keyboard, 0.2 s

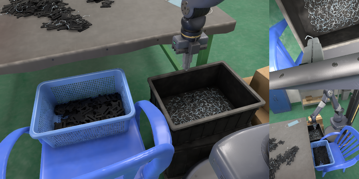R 165 492 615, -1 100 -3, 97 2 24, 0. Camera 1117, -4 70 71, 100 6 0

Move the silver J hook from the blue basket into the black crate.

> d27 f38 w8 k1 e2
